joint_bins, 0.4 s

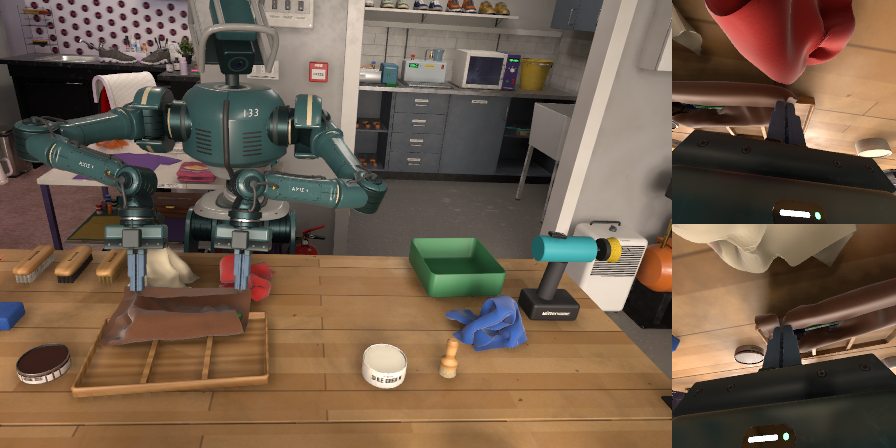R joints 92 34 -98 100 68 -72 65, 547 -117 74, 42 3 -91, -9 100 0, 2. L joints 70 28 -71 101 55 -92 61, 524 88 69, 37 -3 -93, 8 100 0, 2. Torso joints 396. Base. Camera 1351 229 604, -90 5 -43, 3 100 6

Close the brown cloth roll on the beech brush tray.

138 123 130 113 148 125 108 0 137 120 132 113 136 117 128 0 128 128 128 128
